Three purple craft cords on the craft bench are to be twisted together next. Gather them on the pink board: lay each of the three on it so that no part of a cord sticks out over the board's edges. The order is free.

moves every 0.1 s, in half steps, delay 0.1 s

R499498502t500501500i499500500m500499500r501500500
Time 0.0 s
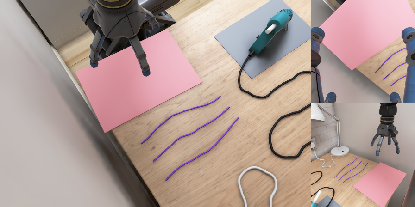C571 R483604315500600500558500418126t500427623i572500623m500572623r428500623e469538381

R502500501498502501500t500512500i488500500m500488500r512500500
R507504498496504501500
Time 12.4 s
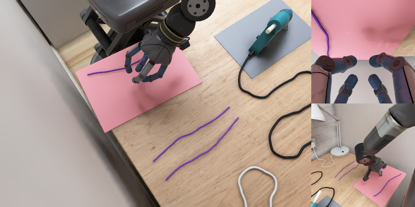C571 R489637310443575467491454412028t500479623i521500623m500520623r479500623e491549370

R564502424498496499500
R567504427498496499500
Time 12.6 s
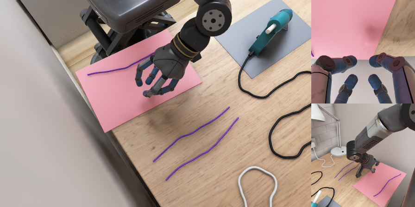C571 R496637301444575466492454412028t500479623i521500623m500520623r479500623e495555365

R569508429498494499500
R567514427
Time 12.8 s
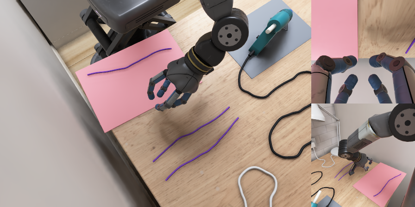C571 R504638293444575465493454411028t500479623i521500623m500520623r479500623e499563360

R560520431498496499500
R551524441498496499500
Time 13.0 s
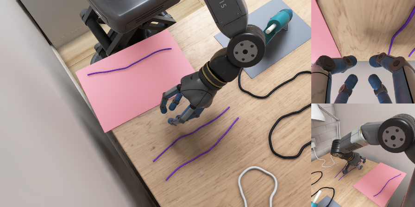C571 R511640285445576465494454411028t500479623i521500623m500520623r479500623e503574356

R536524460
R521522477498496499500
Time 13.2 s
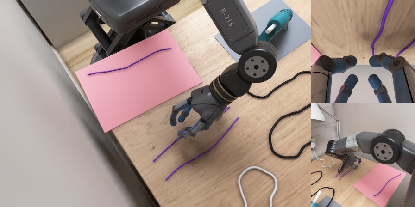C571 R515643281445576465494454411028t500479623i521500623m500520623r479500623e504580354

R509516488
hold
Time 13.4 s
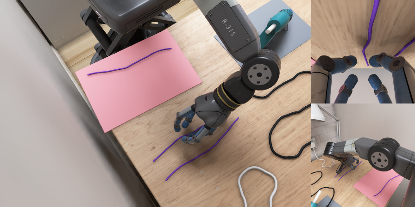C571 R517645279445576464496454411028t500479623i521500623m500520623r479500623e506589352

hold
hold
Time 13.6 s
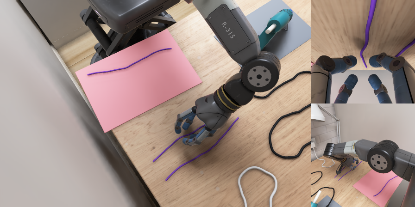C571 R517646278446576463496454411028t500479623i521500623m500520623r479500623e506589352

R499508502
R499518502
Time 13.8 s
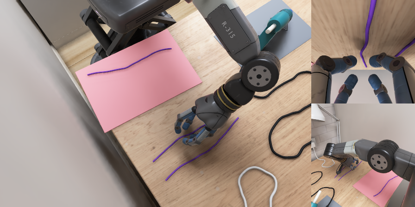C571 R517646278446575463496454411028t500479623i521500623m500520623r479500623e506589352

R498518501
R498514501
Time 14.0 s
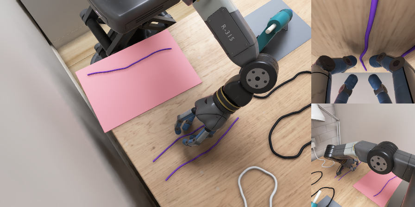C571 R517649278446575463496454411028t500479623i521500623m500520623r479500623e506591352

R498510501
hold
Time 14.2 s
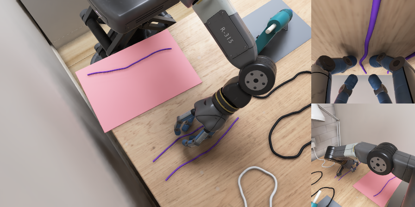C571 R517650278446575463496454412027t500480623i521500623m500520623r479500623e506592352

R497502503
hold
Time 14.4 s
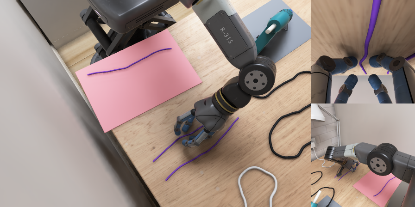C571 R517650278446575463496454412026t500480622i520500623m500520623r479500623e507592352

hold
R499504502t500503501i496500500m500494500r505500500
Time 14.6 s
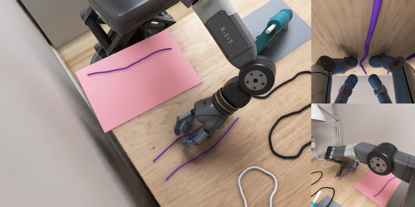C571 R517650278446575463496454412026t500481622i520500623m500520623r479500623e506592352

R501506504
R501508504t500503501i496500501r506500500
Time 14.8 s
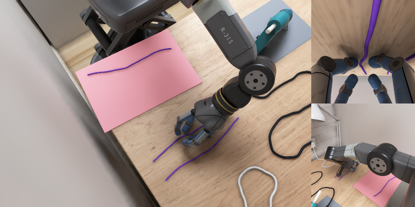C571 R517650278446575463496454412019t500484622i517500622m500517624r482500624e507593352

R501506504t500503501i497500501m500494500r506500500
R501508504t500503501i497500501m500494500r506500500
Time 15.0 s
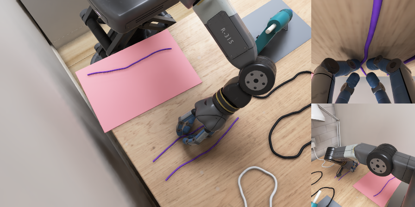C571 R518651278446575463496453412014t500487622i514500623m500515624r485500624e507593352

R501512504t500503501i496500501m500494500r506500500
R499514504t500503501i497500501m500494499r506500499
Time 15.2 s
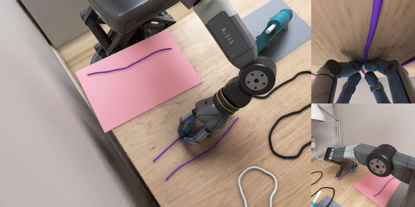C571 R518651279446575463496453412008t500490622i511500622m500512624r487500624e507593352

R498514506t500502501i498500501m500494499r506500499
R498514506t500502502i498500502m500494500r506500500
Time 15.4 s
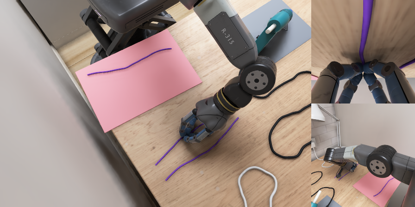C571 R518652279446575463496453412002t500493622i507500622m500509624r491500624e507594352

R499514504t500497502i500500502m500494500r506500500
R499514504i503500501m500492501r508500501
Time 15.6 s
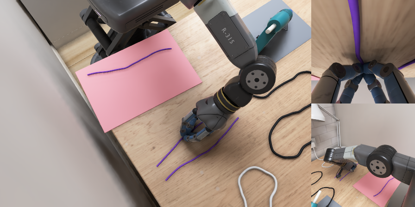C571 R518652279446575462496453412001t500494623i507500623m500508625r491500625e507594352

Rm500490500r510500500
Rt500504498i493500496m500484494r516500494
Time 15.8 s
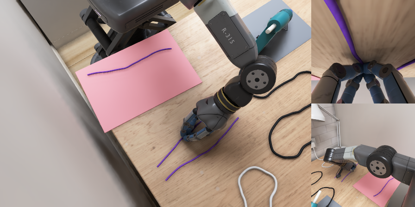C571 R518652279446575462496453412000t500494622i507500622m500507628r492500628e507594352

R499512504t500515491i477500485m500470476r529500476
R499504504t500524481i466500469m500460455r539500456
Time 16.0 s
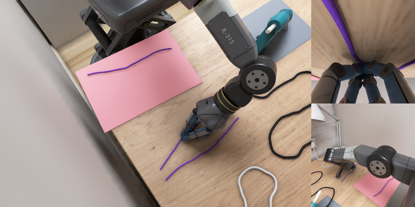C571 R518652279446575463496453412000t500495622i506500622m500506628r495500627e507595352

R497492503t500527477i463500462m500458447r540500450
R497480505m500460451r540500454
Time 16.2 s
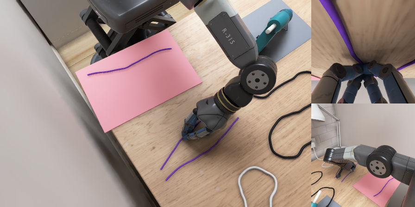C571 R518652279446575463496454411000t500495622i506500622m500503625r495500625e507594352

R494466507t500524480i465500467m500462459r539500460
R493462511t500519486i471500476m500468470r533500471
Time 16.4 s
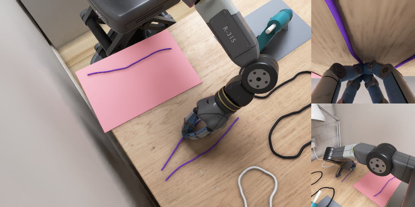C571 R518648280446575463496454411000t500495621i506500622m500504625r495500624e507590352

R491464510t500514491i478500485m500475480r526500480
R494476509t500512493i480500487m500476482r523500483
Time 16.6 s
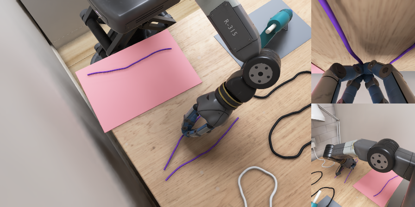C571 R517645280446575463496454412000t500495622i506500622m500505625r495500625e506586353

hold
hold
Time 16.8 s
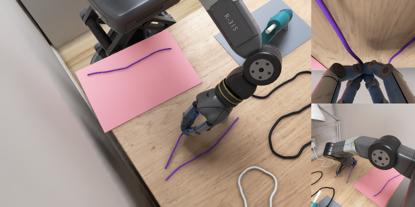C571 R517644281446575463496454412000t500495622i506500622m500505625r494500625e506585353

Rt500513492r524500482
R497494503
R495472505
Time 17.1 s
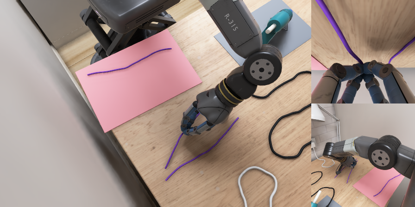C571 R517644281446575463496454411000t500495622i506500622m500505625r494500625e506584353

R491448510500502500500
R477430525500508500500
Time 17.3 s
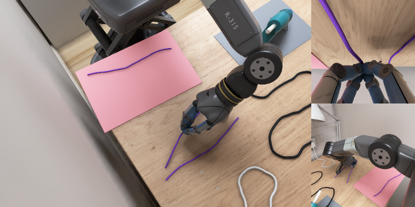C571 R517641281446575463496454411000t500495622i506500622m500505625r494500625e506583354

R461428543500512500500
R447442560500514500500t500514490i478500484m500473479r526500480
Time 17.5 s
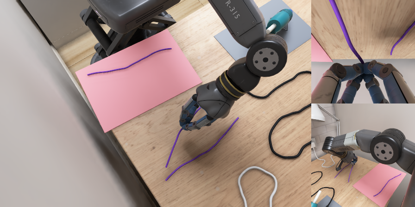C571 R514632285444575465492454412000t500495622i506500622m500505625r494500625e503571357

R436460568500514500500t500517488i474500480m500470475r530500476
R427478570500516500500t500520486i471500476m500466470r533500471
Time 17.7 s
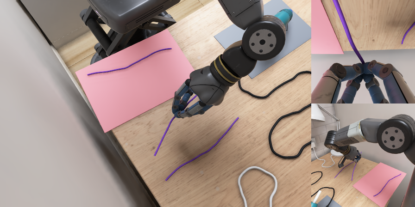C571 R508627291443575468488453412000t500495622i506500622m500505625r494500624e499561362

R425490571500516500500t500522483i468500471m500464465r536500466
R430502576502514501500t500524480i465500467m500461460r538500461
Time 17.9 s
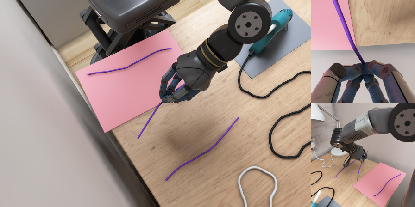C571 R500625299441575471483453413000t500495622i506500622m500505625r494500624e494554366

R437516580502516501500t500526477i463500462m500459455r540500456
R443536572500516500500
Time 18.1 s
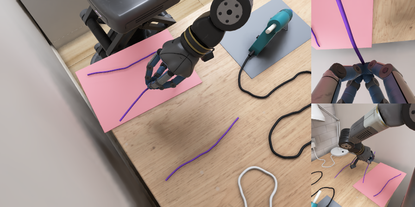C571 R492626308440575474479453414000t500495622i506500622m500505625r495500624e490549371

R448554561500514500500
R462568542502510501500t500524480i465500466m500461459r538500460
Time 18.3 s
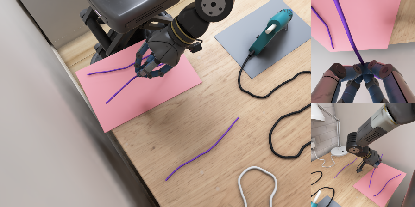C571 R488630314439575476475453415000t500495621i506500622m500504625r495500624e489548372

R477574525502506501500t500525479i464500465m500461458r539500459
R488566513t500524480i465500466m500461459r538500460
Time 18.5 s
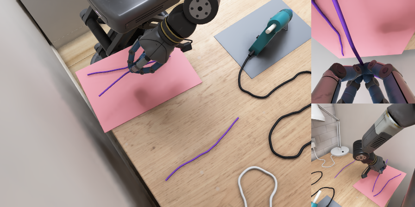C571 R483637318438575479472453416000t500495621i506500622m500504625r495500624e490548371

R496548507t500525479i464500465m500461458r539500459
R499530504t500524480i465500466m500461459r538500460
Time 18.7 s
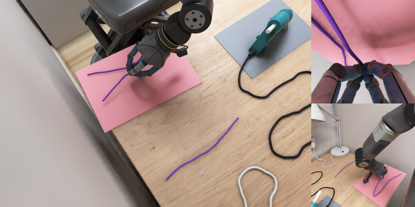C571 R482645320437575480471453416000t500495621i506500622m500504625r495500624e491551368

R499516502t500519486i471500476m500467470r533500471
R499506502t500513492i478500485m500474480r526500481
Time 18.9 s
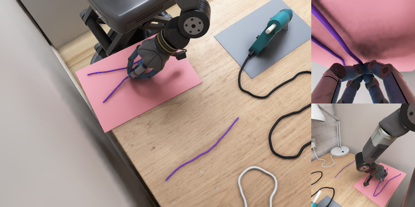C571 R482649320437575480471453416000t500495621i506500622m500504625r495500624e493554366

Rt500512493i480500487m500476482r523500483
Rr524500483
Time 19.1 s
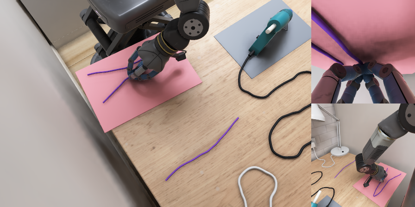C571 R482650320437575480471453416000t500495622i506500622m500505625r494500625e493554366

hold
R498498501m500476482r524500483
R498496501t500506495i487500491m500484488r515500488
R496494501t500494500i502500498m500501496r499500496
R496492501t500486501i513500500m500513498r487500498
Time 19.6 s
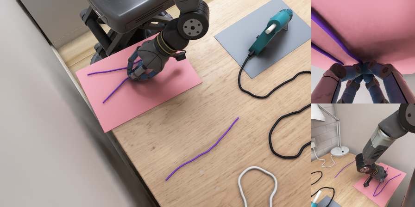C571 R482649320437575480471453416000t500495621i506500622m500506625r494500624e493553366

R496490501t500485502i514500501m500514499r487500499
R496486501r489500501
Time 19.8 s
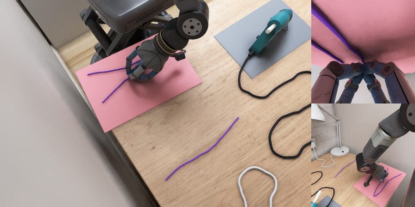C571 R481649320437575480471453416010t500487622i511500621m500510622r489500622e492553366

R496480499t500496501
R504470493500494500500
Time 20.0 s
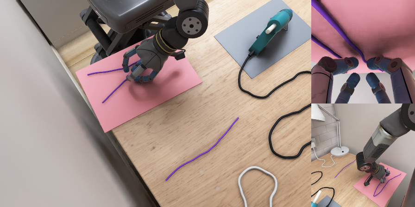C571 R481647320437575480471454416024t500480623i519500622m500518623r482500623e491552367

R514462485500488500500
R532462467500484500500r499500500
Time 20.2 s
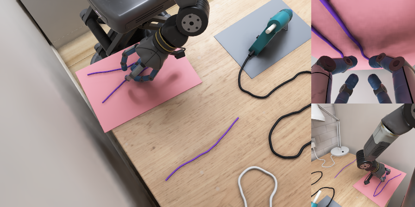C571 R481645319438575479473454416026t500480623i520500623m500520623r481500623e491551368

R547466448500478500500
R554476436500474500500
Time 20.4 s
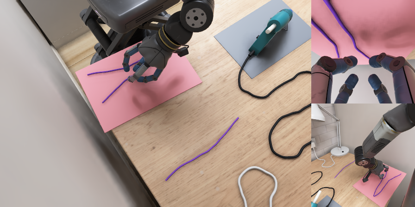C571 R486640314440575474480454414027t500480623i520500623m500520623r480500623e492551368

R556484432498474499500
R554490430498474499500
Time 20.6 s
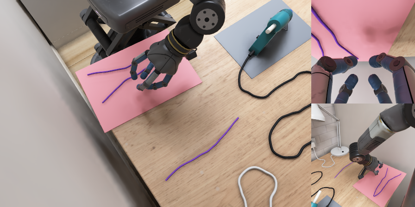C571 R491638308442575470486454412027t500480623i520500623m500520623r480500623e492552368

R554494432500474500500
R561498434500474500500
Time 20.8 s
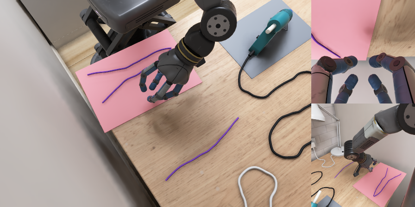C571 R497637300445575464494454412027t500480623i520500623m500520623r480500623e495555365

R568502440498474499500
R566506439498474499500
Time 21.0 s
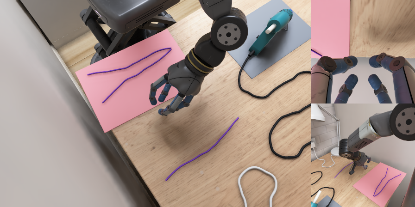C571 R503637292448576460503454411027t500480623i520500623m500520623r480500623e497560362

R563508436498474499500
R561512436498474499500
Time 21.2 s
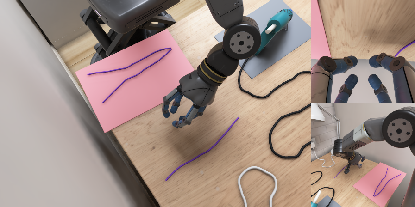C571 R511638285452575455511454412027t500480623i520500623m500520623r480500623e500565359

R559518435499474498500
R550520445499476498500
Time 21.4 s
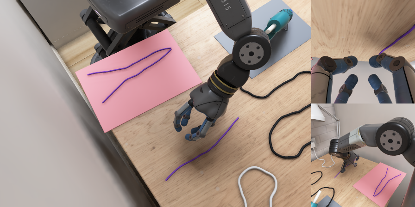C571 R518639278457575450520454413027t500480623i520500623m500520623r480500623e503573356

R539522455498480499500
R524522471498486499500
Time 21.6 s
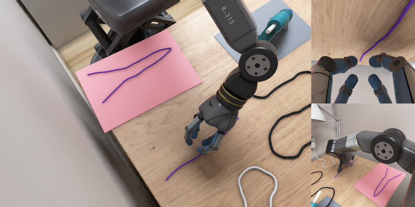C571 R524641271462576447527454415027t500480623i520500623m500520623r480500623e505581354

R514520485500490500500
R505510495
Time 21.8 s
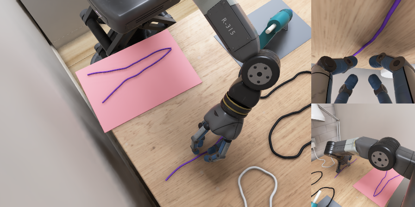C571 R527645267465575444532454417027t500480623i520500623m500520623r480500623e506590352

R500502500498498499500
hold
